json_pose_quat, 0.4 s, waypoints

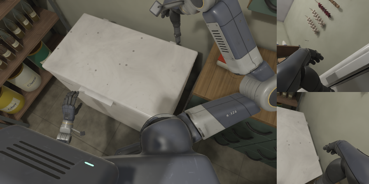R 421 -363 1324, 0 0 -100, 100 0 0, 96, tips 15 -12 123, 21 106 124, 4 106 125, -13 107 122, -28 104 102. L 514 142 846, 80 -46 -38, -33 18 -93, 86, tips 15 4 124, 21 -97 125, 4 -98 125, -12 -98 122, -28 -98 106. Camera 37 -165 1774, 40 -4 -92, -30 -95 -9
{"right": {"position": [0.421, -0.363, 1.324], "rotation": [0.001, -0.707, -0.708, 0.000], "gripper": 0.096, "thumb": [0.015, -0.012, 0.123], "index": [0.021, 0.106, 0.124], "middle": [0.004, 0.106, 0.125], "ring": [-0.013, 0.107, 0.122], "little": [-0.028, 0.104, 0.102]}, "left": {"position": [0.514, 0.142, 0.846], "rotation": [0.278, -0.417, 0.717, -0.484], "gripper": 0.086, "thumb": [0.015, 0.004, 0.124], "index": [0.021, -0.097, 0.125], "middle": [0.004, -0.098, 0.125], "ring": [-0.012, -0.098, 0.122], "little": [-0.028, -0.098, 0.106]}}

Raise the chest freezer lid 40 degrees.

{"right": {"position": [0.422, -0.363, 1.323]}, "left": {"position": [0.540, 0.089, 0.825], "middle": [0.004, -0.097, 0.125], "ring": [-0.012, -0.097, 0.122]}}
